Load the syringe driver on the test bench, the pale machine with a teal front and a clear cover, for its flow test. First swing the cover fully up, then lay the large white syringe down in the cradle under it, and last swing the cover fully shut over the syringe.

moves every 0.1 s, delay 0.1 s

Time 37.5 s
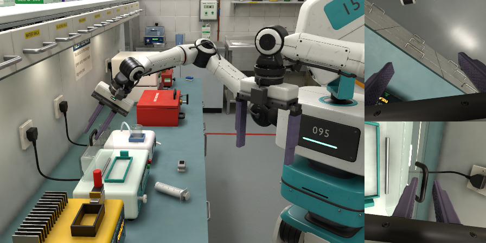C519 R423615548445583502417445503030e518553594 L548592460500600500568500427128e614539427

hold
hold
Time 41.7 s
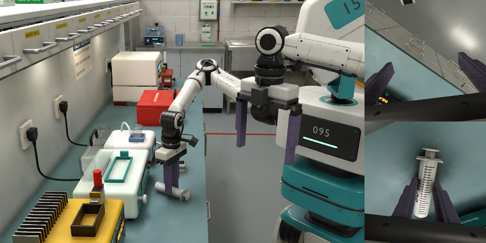C519 R490669551500600500446500416030e524574612 L548592460500600500568500427128e614539427

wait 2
R499489500500502500500
R497476500500505500500
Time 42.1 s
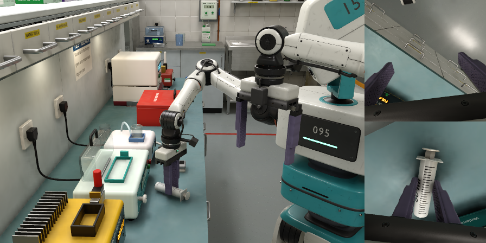C519 R490668551500600500445500417030e524574613 L548592460500600500568500427128e614539427

R495462499500508500500
R494453499500510500500
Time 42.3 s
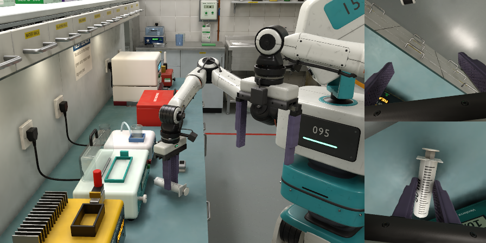C519 R490663551500600500442500419030e525573613 L548592460500600500568500427128e614539427

R490449499500512500500
R485450498500515500500
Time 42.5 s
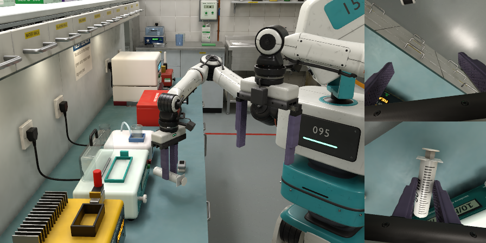C519 R488652550500600499435500424030e527570613 L548592460500600500568500427128e614539427

R476455496500519500500
R468462495500524500500
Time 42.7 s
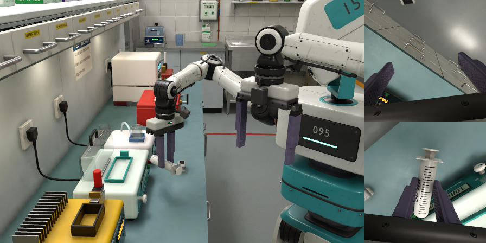C519 R484641550500600499426499433030e527570613 L549592460500600500568500427128e614539427

R463474495500525500500e478501481
R462484495500525500500e484482477
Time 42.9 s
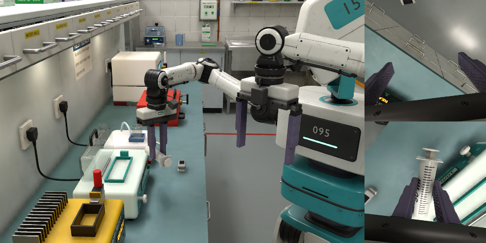C519 R477633549500600499415500448030e522573610 L548592460500600500568500427128e614539427

R459489493500526501500
R455492491500527501500
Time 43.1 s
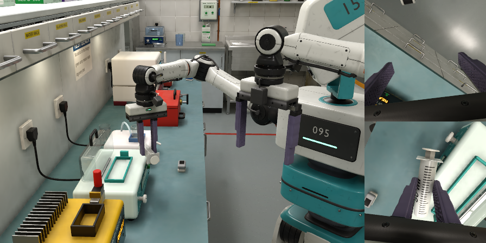C519 R466630547501600500405501470030e517566602 L548592460500600500568500427128e614539427

R453498491500526501500
R454504493500523502500
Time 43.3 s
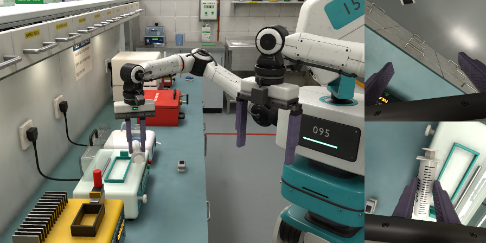C519 R456629545502600500401502489030e513560593 L548592460500600500568500427128e614539427

R464510496500516502500
R478515498
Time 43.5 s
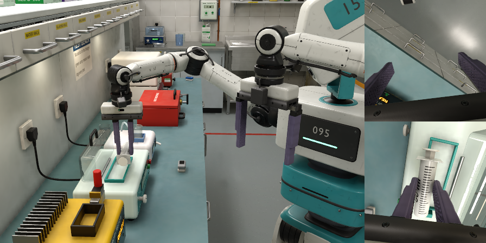C519 R450631544501600500400501501030e511559589 L548592460500600500568500427128e614539427

R489513500
hold
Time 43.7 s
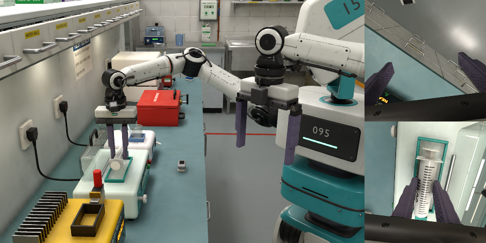C519 R446634544501600500400501504030e509560585 L548592460500600500568500427128e614539427

hold
hold
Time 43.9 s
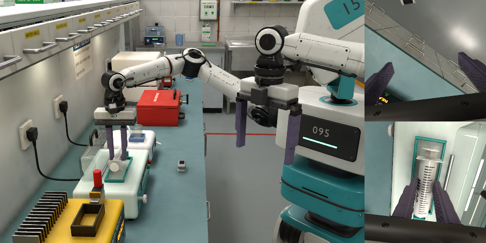C519 R446635544500600500400500504030e508560585 L548592460500600500568500427128e614539427

R500508500
R500516500
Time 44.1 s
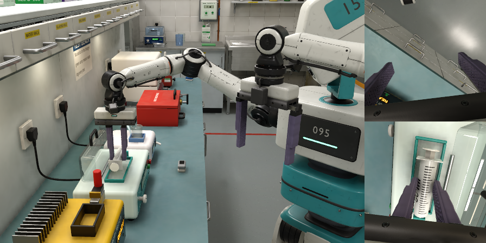C519 R446635544500600500400500503030e508560585 L548592460500600500568500427128e614539427

R500518501
R500515500500501500513
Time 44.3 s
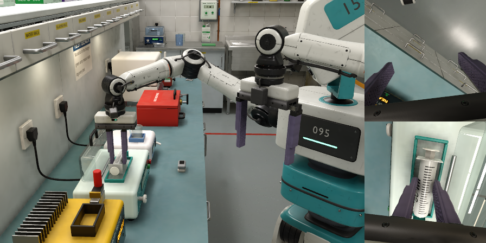C519 R446639544500600500400500503030e508561585 L548592460500600500568500427128e614539427

R501510500
R501505500
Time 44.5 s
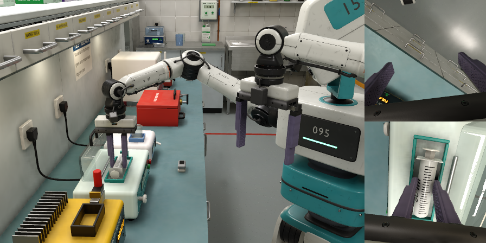C519 R446642544500600500400500504030e507562585 L548592460500600500568500427128e614539427

hold
hold
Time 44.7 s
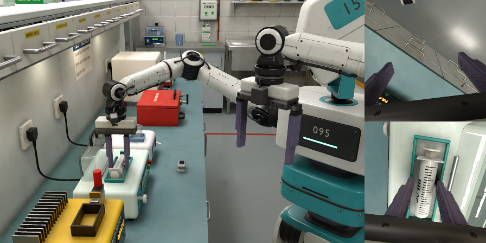C519 R446642544500600500400500504043e507563586 L549592460500600500568500427128e614539427

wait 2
R500490500
R499478500500500502487
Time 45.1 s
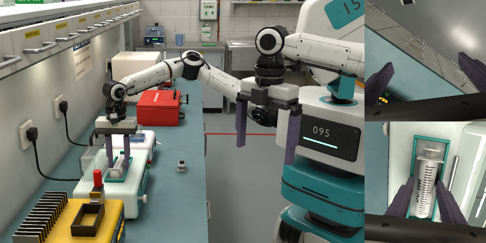C519 R446641544500600500400500504043e508562585 L548592460500600500568500427128e614539427

R499463501500500508500
R499454504501500515500
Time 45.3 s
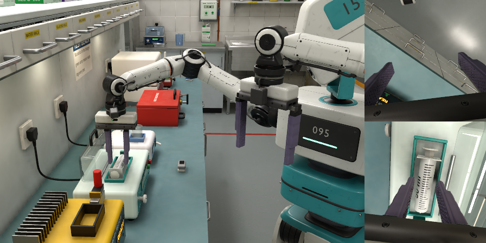C519 R446636544497600500400497504043e508561586 L548592460500600500568500427128e614539427

R498449506501500521500
R495450506501500525500e527494530
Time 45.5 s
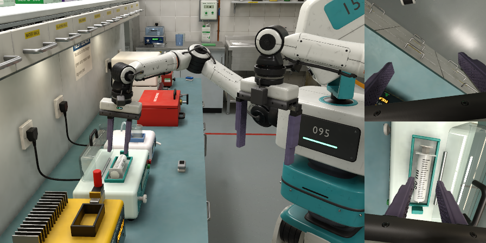C519 R445625545484599500401484504039e513558591 L548592460500600500568500427128e614539427

R487455506502500525500e522497523
R479463506502500522500
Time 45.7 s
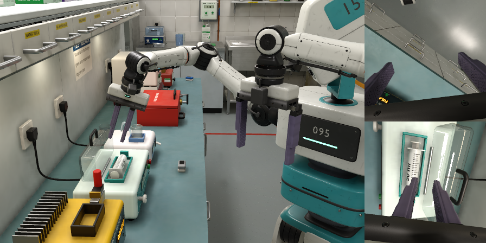C519 R444615546464593501407464504030e519557598 L549592460500600500568500427128e614539427

R470479504501500516500
R465495503501500510500
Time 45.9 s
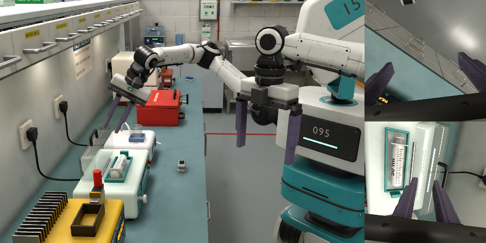C519 R439607548451587502413451503030e522556601 L549592460500600500568500427128e614539427

R469507502501500506500
R477512501
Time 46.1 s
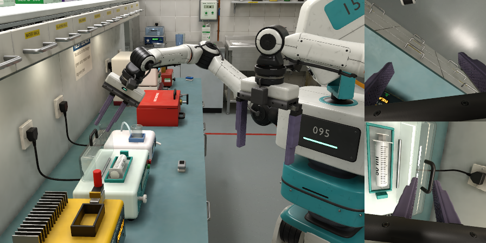C519 R431608548446584502416445503030e521556600 L548592460500600500568500427128e614539427

R484514500
R489515500499500501470
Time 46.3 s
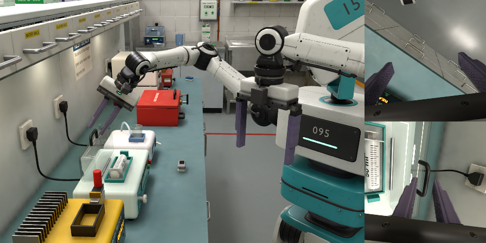C519 R426610548444583503417444503030e519557598 L548592460500600500568500427128e614539427

R493511500
R497506500500500500500
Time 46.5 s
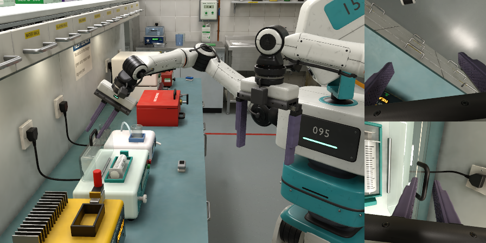C519 R424614548444583502417444504020e518558597 L548592460500600500568500427128e614539427

R499501500
hold
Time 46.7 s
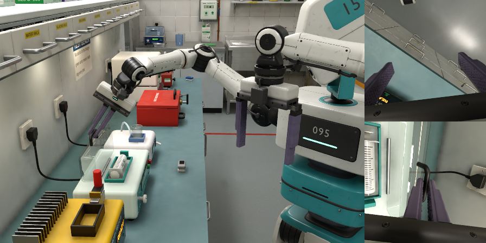C519 R424614548444583502417444504009e517558597 L548592460500600500568500427128e614539427

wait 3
R505499500
R511498499
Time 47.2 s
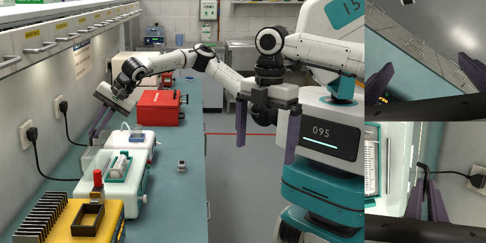C519 R424614548444583502417444504009e517558597 L548592460500600500568500427128e614539427

R520498499
R526499499
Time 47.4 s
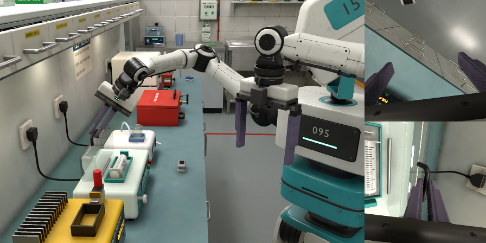C519 R425614548443582502418443504010e519558599 L548592460500600500568500427128e614539427

R532502498501499499500
R536506498
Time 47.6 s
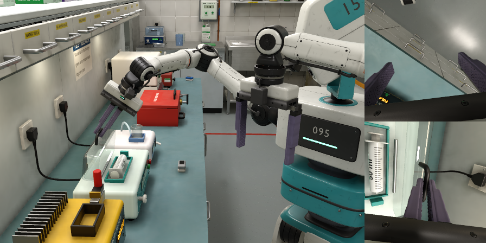C519 R431613548442582502418442504010e521559602 L548592460500600500568500427128e614539427

R538511498500500499500
R537516498
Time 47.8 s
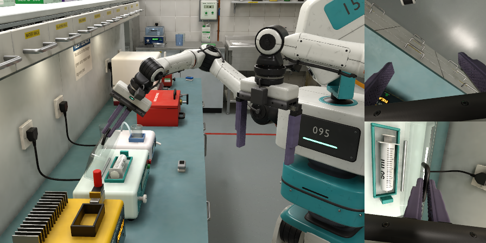C519 R438613548441581502419441503010e524560605 L548592461500600500568500427128e614539427

R534521498
R531524498500500498500
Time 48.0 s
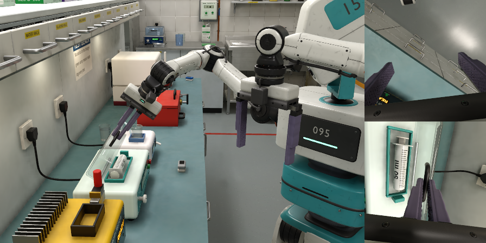C519 R446616547441580502420441503010e527561609 L549592460500600500568500427128e614539427

R527526499
R522526499
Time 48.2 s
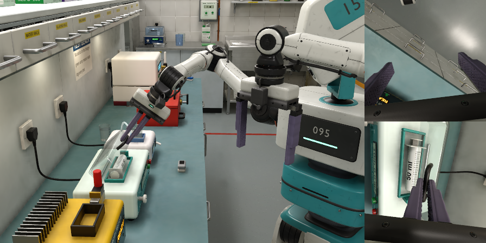C519 R453621547441580503420441503010e530561611 L549592460500600500568500427128e614539427

R517524499
R514523499
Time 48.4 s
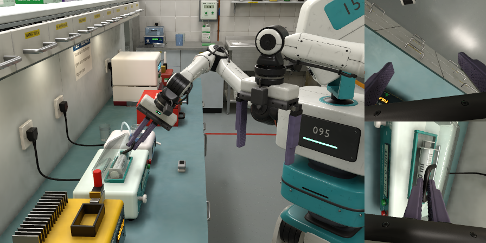C519 R458626547441580503420441502010e531561612 L549592460500600500568500427128e614539427

R510520499
R507517499
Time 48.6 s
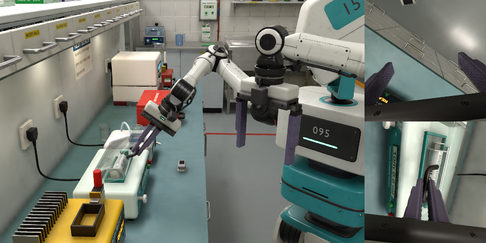C519 R461631547441581503419441502010e531561612 L548592460500600500568500427128e614539427

R505514499498501500500
R504511500
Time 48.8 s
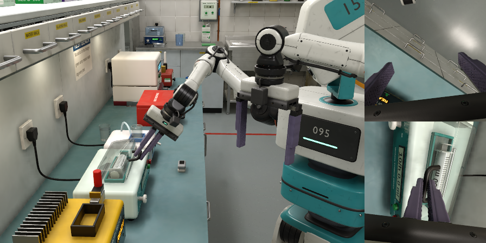C519 R462634547441581503419441502010e531562612 L549592460500600500568500427128e614539427

R503508500
R502506500499500498500
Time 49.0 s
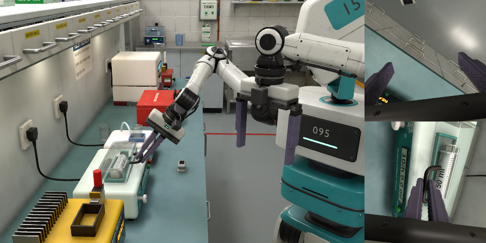C519 R463637547440580503420440502010e530562612 L548592460500600500568500427128e614539427

R501504500
R501503500
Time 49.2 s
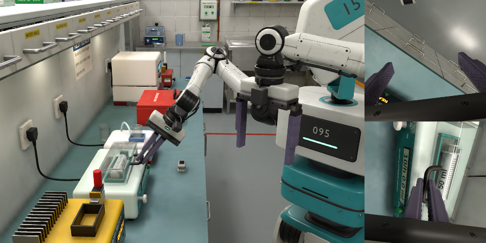C519 R463638547441580503420441502010e530563612 L548592460500600500568500427128e614539427

hold
R501503500
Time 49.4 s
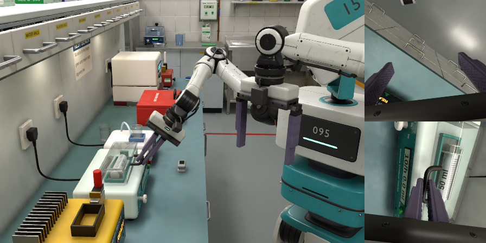C519 R463638547441580503420441502009e530563612 L548592460500600500568500427128e614539427

hold
R501502500
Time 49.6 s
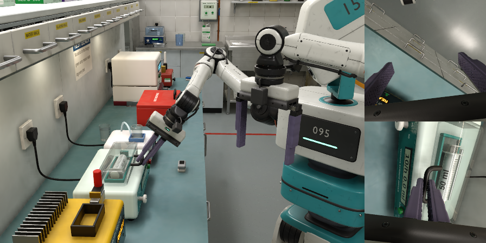C519 R464639547441580503420441502009e530563612 L548592460500600500568500427128e614539427

R501502500
R501503500499501499521
R501504500
hold
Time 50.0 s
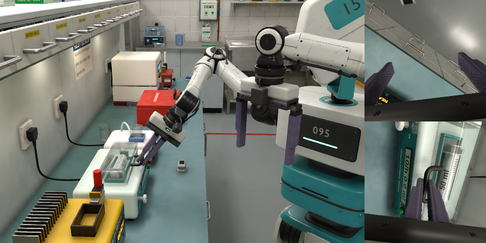C519 R464639547441580503420441502009e530563612 L549592460500600500568500427128e614539427

R501505500
hold
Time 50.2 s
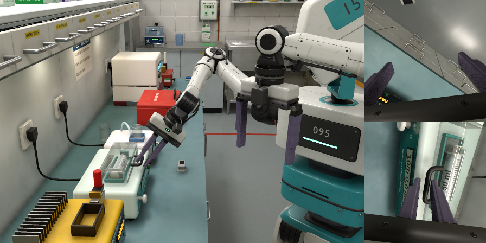C519 R464640547441581503419441502030e530563612 L548592460500600500568500427128e614539427

hold
hold
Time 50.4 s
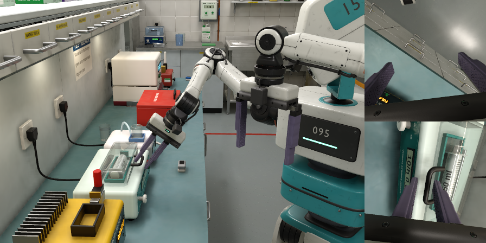C519 R464640547441581503419441503030e529563612 L548592460500600500568500427128e614539427

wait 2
R505492500
R512483499500500500540
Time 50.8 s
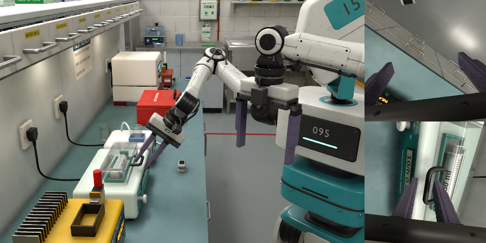C519 R464640547442581503419441503030e530563612 L548592460500600500568500427128e614539427

R518473499500500500540
R521466499500500499540
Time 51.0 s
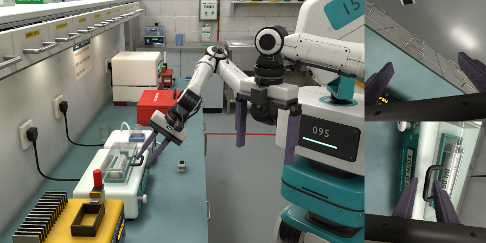C519 R466637547441581502419441503030e532562613 L548592460500600500568500427128e614539427

R520461499500500498540
R519459499500500497540
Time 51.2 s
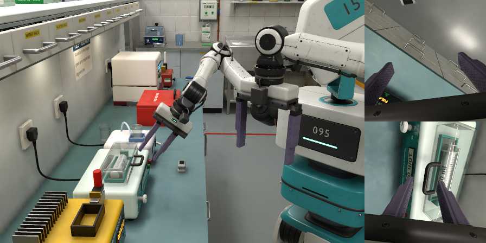C519 R471629546442581502419442503058e536558614 L548592460500600500568500427128e614539427

R518460499500500497540
R516463499500500497540
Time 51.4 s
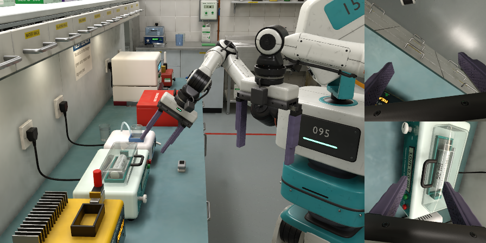C519 R476618546444582502418443503071e542555615 L548592460500600500568500427128e614539427

R512472499500500497540e511490499
R508481500500500498526
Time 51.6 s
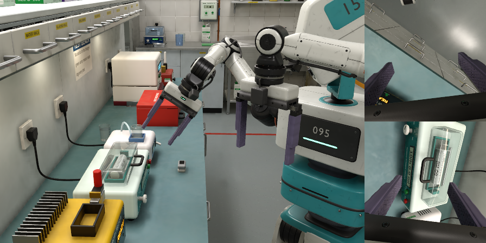C519 R479612546445583502417445503102e543554615 L548592460500600500568500427128e614539427

R504491500
hold
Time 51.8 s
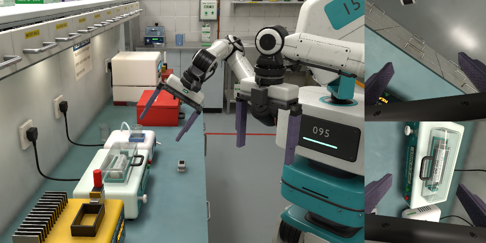C519 R481607546446584502416446503128e545552614 L548592460500600500568500427128e614539427

R499500500
hold
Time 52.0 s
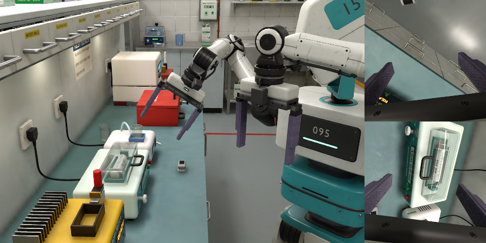C519 R481607546446584502416446503128e545552614 L548592460500600500568500427128e614539427

hold
hold
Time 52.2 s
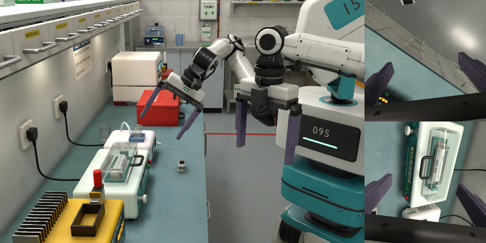C519 R481607546446584502416446503128e545552614 L548592460500600500568500427128e614539427

hold
hold
